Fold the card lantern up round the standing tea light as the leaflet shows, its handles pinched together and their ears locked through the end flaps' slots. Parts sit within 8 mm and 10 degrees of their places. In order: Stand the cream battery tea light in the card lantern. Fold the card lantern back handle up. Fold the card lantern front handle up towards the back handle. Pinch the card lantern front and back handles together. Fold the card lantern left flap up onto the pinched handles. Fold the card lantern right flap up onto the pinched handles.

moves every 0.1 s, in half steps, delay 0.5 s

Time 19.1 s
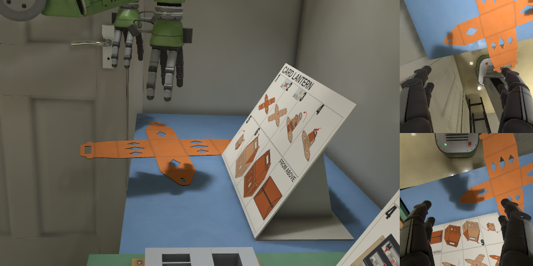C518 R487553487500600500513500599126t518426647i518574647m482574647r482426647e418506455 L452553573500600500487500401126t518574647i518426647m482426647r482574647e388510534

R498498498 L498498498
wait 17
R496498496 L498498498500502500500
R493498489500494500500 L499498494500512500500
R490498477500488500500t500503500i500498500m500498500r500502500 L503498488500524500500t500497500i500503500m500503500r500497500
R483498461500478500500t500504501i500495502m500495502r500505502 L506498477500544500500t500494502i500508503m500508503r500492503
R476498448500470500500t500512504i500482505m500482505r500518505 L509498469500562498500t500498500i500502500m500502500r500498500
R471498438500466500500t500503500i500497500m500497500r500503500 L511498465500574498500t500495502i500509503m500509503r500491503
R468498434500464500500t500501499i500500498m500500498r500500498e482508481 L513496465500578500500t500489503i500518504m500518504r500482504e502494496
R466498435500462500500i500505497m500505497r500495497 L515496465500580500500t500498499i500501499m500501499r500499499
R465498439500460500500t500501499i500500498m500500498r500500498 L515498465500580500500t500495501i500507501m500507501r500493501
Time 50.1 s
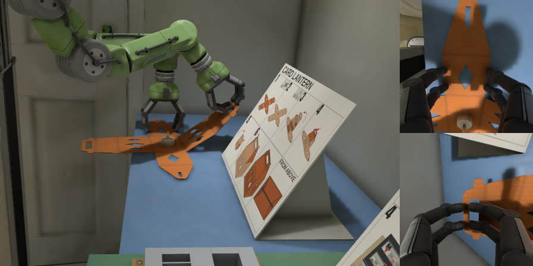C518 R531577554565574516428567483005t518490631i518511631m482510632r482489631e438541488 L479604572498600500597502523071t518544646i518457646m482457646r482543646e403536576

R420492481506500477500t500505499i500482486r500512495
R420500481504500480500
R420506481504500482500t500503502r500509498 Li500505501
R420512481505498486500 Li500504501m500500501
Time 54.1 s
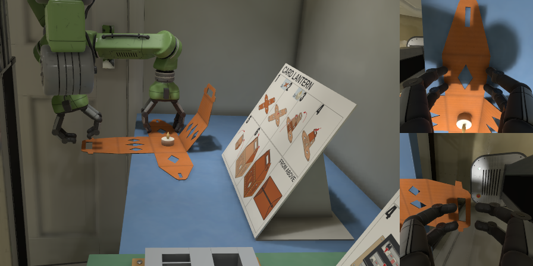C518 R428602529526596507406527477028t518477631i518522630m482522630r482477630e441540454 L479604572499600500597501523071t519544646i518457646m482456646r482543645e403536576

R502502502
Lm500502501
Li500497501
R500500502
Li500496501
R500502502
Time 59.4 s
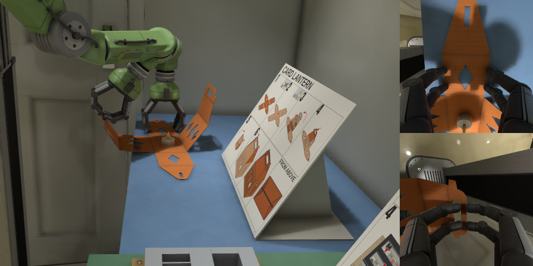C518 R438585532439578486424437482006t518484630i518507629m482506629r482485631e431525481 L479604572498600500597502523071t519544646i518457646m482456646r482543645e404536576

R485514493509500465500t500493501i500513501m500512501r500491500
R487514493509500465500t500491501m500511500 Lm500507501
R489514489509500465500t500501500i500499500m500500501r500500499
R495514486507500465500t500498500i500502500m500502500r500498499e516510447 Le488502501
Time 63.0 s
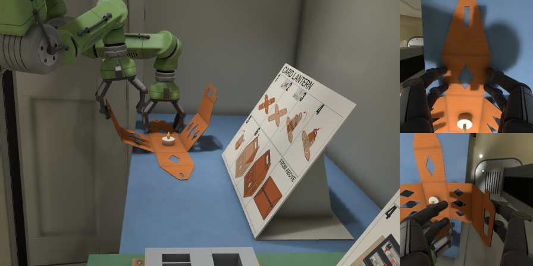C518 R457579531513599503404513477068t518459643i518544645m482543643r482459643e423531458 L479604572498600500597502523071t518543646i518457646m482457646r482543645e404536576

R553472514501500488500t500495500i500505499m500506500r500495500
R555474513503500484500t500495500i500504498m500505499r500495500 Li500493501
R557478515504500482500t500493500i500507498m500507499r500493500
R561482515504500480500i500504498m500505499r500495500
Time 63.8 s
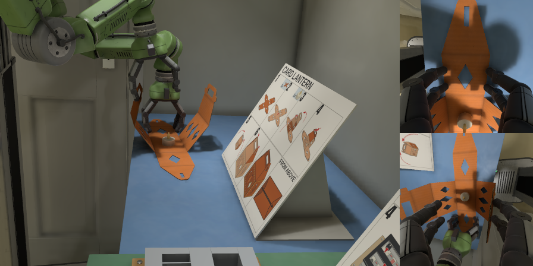C518 R479565537522597505405523478097t519446647i518559648m482559648r482446647e425528472 L479604572498600500597502523071t518543646i518457646m482456646r482543645e404536576

R565512515508500473500i500497500m500497500
R557518513506500477500i500497500m500497500 Lm500508500
R545520512501500492500m500497500
R533520509499500510500
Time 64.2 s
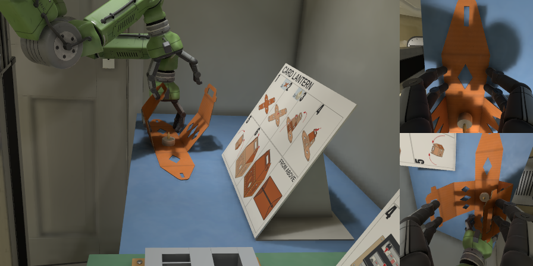C518 R493563540536593508410537479103t519442647i518562646m482563646r482442647e428531476 L479604572498600500597502523071t518543646i518456646m482456646r482543645e404536576

R525520508494500527500m500498500
R518520504493500535500m500498500
R504514502491500537500
R488510497491500537500
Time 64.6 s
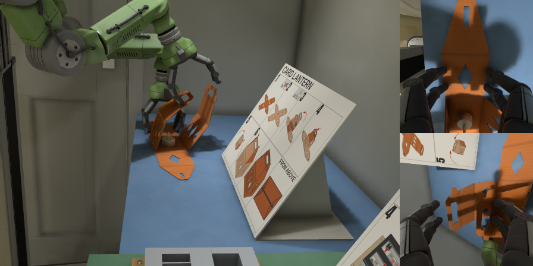C518 R506565543551585512417552480100t519442647i518559646m482560646r482442647e429535478 L479604572498600500597502523071t518543646i518456646m482456646r482543645e404536576

R463502493491500535500
R443498487493500533500 Li500494500
R430498484494500529500 L494514499
R428500484494500523500m500501501
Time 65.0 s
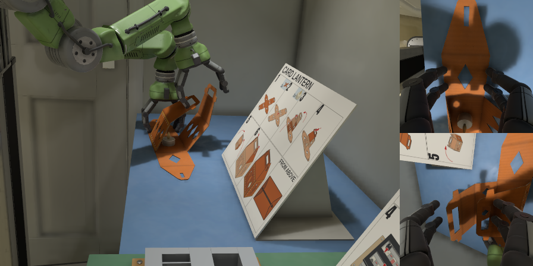C518 R510570544534594508409535479100t519442647i518559646m482558646r482442647e436534486 L479604572498600500597502523071t518543646i518456646m482456646r482543645e404536576

R433500486495500516500 Lt501500500
R441502487497500510500 Li500495501
R457502490
R473502494
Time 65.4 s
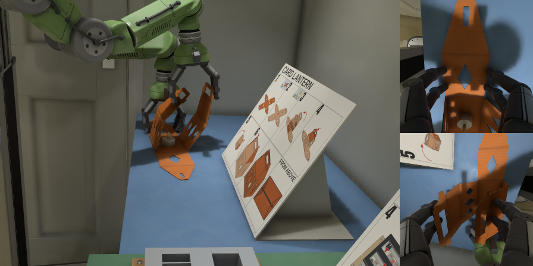C518 R501570542511599503403511477100t519442647i518558646m482557646r482442647e441529490 L479604572498600500597502523071t518543646i518456646m482456646r482543645e404536576

R488500497498500502500
hold
hold
Lt499500500
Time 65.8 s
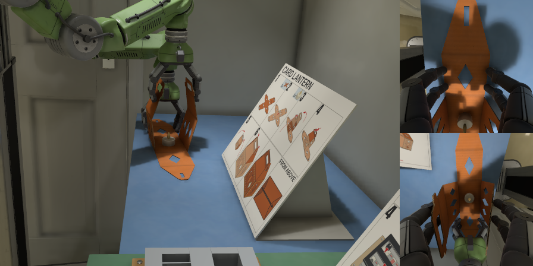C518 R488570539501600500403501477100t519442647i518559646m482558647r482442647e436527486 L479604572499600500597501523072t519543646i518456646m482457646r482544645e403536576

Rt500503500i500496501m500499500r500503500 Lm500507501
R502502500t500505500i500494501m500497500r500505500
R502504500
Ri500495500m500496500r500505500 Li500495501
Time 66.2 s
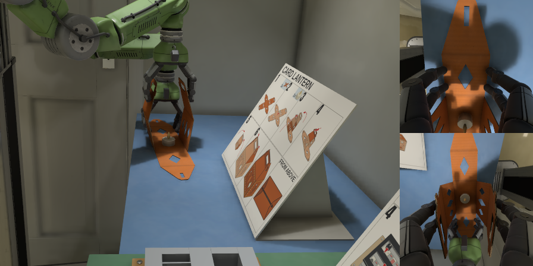C518 R486570538500600500403500477100t519442647i518559646m482558647r482442647e435527484 L479604572499600500597501523071t519543646i518456646m482457646r482544645e403536576

Ri500496500m500496500r500505500
Rt500501500i500496500r500505500
Rt500502500i500495500m500496500r500505500
Rt500503500m500496500r500505500 Lm500507501
Rt500504500i500495500r500505500
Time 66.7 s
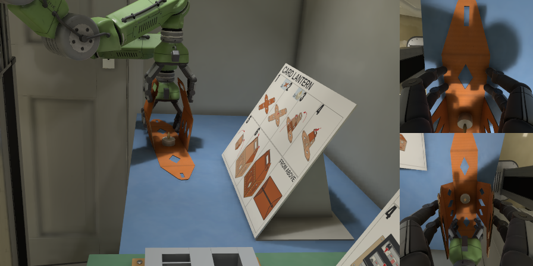C518 R486571538500600500403500477092t519446647i518554647m482556647r482446647e435527485 L479604572499600500597501523071t518543646i518456646m482457646r482544645e403536576

Ri500495500m500496500r500505499 Li500496501
Rt500503500m500496500r500505498
Rt500503500i500495498m500496500r500505496
Rt500503500i500495496m500496500r500506494
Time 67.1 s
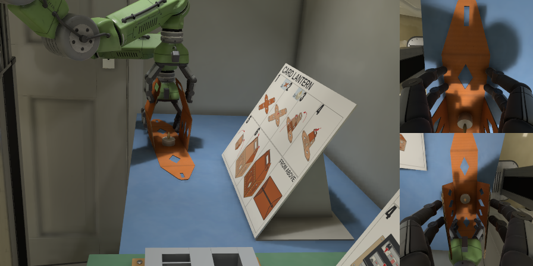C518 R486571538500600500403500477087t519448647i518551647m482553647r482451647e435527485 L479604572498600500597502523071t518543646i518456646m482457646r482544645e403536576

Rt500503500i500494494m500496498r500505493 Lm500506501
Rt500503499i500495493m500496497r500505493
Rt500504497i500495493m500495494r500504493
Rt500505494i500496493m500495493r500505493
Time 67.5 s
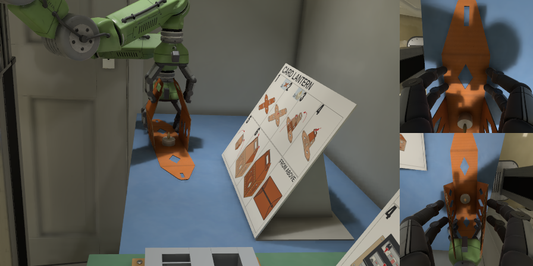C518 R486571538500600500403500477078t518451647i518546647m482548647r482456646e435527485 L479604572498600500597502523071t518543646i518456646m482457646r482544645e403536576

Rt500505493i500495493m500496493r500505494
Rt500505493i500495494m500496493r500505496
Rt500504494i500495496m500496493r500505498
Rt500504495i500495498m500495493r500504500
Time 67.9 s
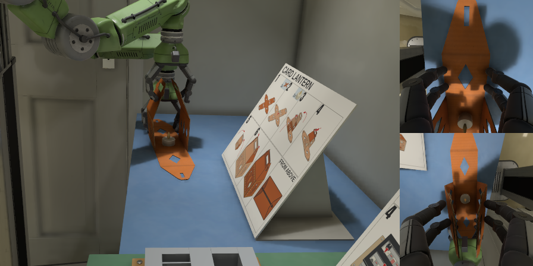C518 R486571538500600500403500477068t518455647i518539641m482543645r482463638e435527485 L479604572498600500597502523071t518543646i518456646m482457646r482544645e403536576

Rt500504495i500496499m500495495r500505500
Rt500504495i500495500m500495498r500505500
Rt500504497i500495500m500495500r500505500
Rt500504498i500495500m500495500r500505500 Lm500505501
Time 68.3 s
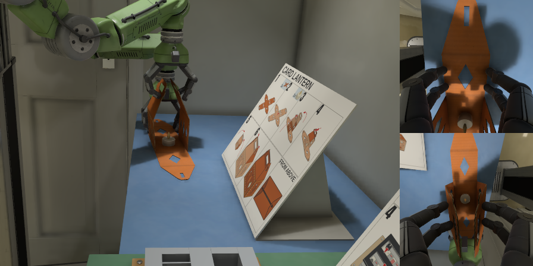C518 R486571538500600500403500477055t518462639i518533633m482537637r482468631e435527485 L479604572498600500597502523071t518543646i518456646m482457646r482544645e404536576

Ri500495500m500495500r500505500
Rt500503500i500495500m500495500r500505500
Rt500506500i500495500m500495500r500505500
Ri500500499m500495500r500500499
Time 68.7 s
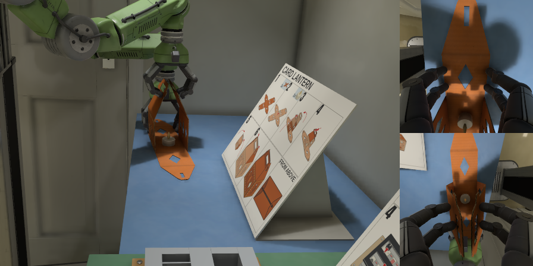C518 R486571538500600500403500477045t518467632i518529631m482531630r482473631e435527485 L479604572498600500597502523071t518543646i518456646m482457646r482544645e404536576

Rt500505500m500495500r500499500
Rt500504500m500498500
R500502500t500504500i500501500m500501500 Li500497501
Rt500501500m500501500
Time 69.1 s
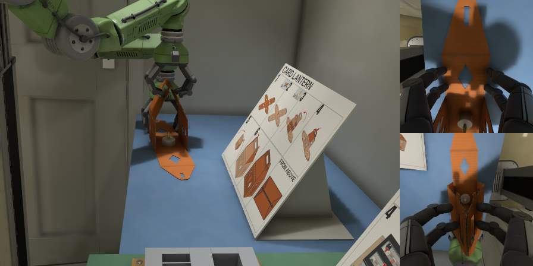C518 R486571538500600500403500477036t518471631i518524631m482525631r482478631e435527485 L479604572498600500597502523071t518543646i518456646m482457646r482544645e404536576

R500504500t500502498i500494498m500493497r500507497
Rt500505497i500488495m500486494r500512494
R500504500t500509495i500484492m500482491r500516491
Ri500489494m500486493r500513493
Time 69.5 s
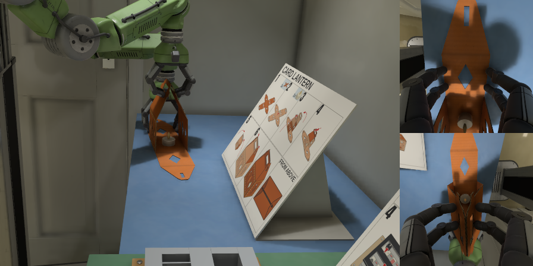C518 R486571538500600500403500477030t518477631i518523630m482521631r482478631e435527485 L479604572498600500597502523071t518543646i518456646m482457646r482544645e404536576

R502502500t500507498i500492497m500488495r500512495
Rt500505500i500494500r500510497 Lm500504500
Rt500505500i500494500m500491497r500510497
Rt500505499i500494499m500490497r500510496
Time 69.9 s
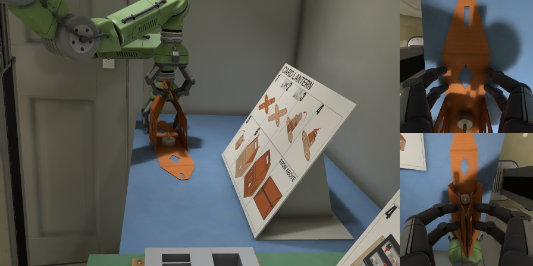C518 R486571538500600500403500477022t518480629i518519629m482518629r482481629e435527484 L479604572498600500597502523071t518543646i518456646m482457646r482544645e404536576

R500500500t500505499i500493498m500490496r500511496 L500500500500500500500
Rr500511494
Rt500504498 Li500498500m500501500
Ri500493496m500489494 Li500502499m500497500
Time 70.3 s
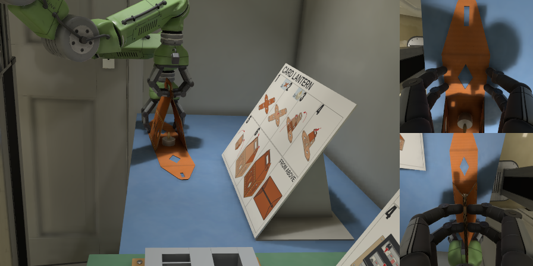C518 R486572538500600499403500477002t518489626i518508624m482507626r482491626e435528484 L479604572498600500597502523071t518543646i518456646m482457646r482544645e404536576

hold
Rt500503498i500494497m500491495r500510495 L498502500m500496500
R496504498i500495497m500492495r500509495 L494508499502500496500i500503500
Rt500502499m500492496 L490512499501500494500m500496500
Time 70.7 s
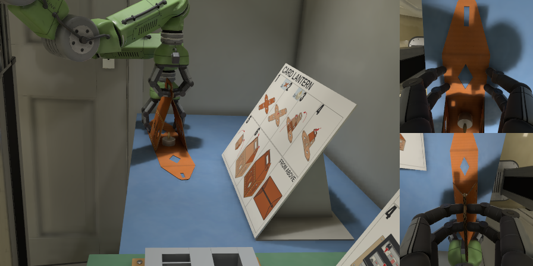C518 R486572538500600500403500477000t518491628i518507626m482507628r482491628e435528484 L479604572497600499597503523073t518543646i518454647m482460646r482544645e404536576

R496504498i500495498 L490514499i500503500
R496506498i500496498r500508496
R498508498m500493496 Li500502501m500494501
R498510498
